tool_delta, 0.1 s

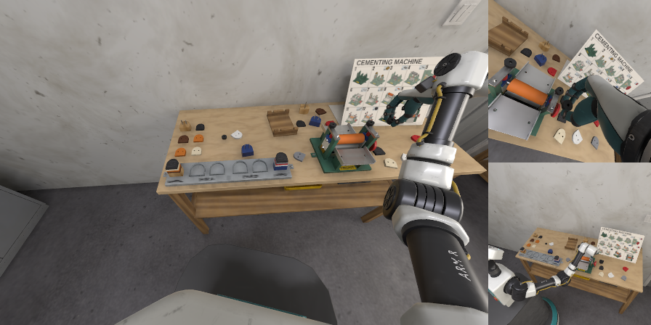R 504 369 454, 0 100 0, 1 0 100, 17, tips 15 30 125, 24 62 126, 6 63 125, -10 43 56, -22 42 51. Base. Camera 578, -2 80 60, 100 2 0

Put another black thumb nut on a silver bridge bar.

R513500521500500492485t502515496i498492497m500493497r500500500l500500500 B500500500
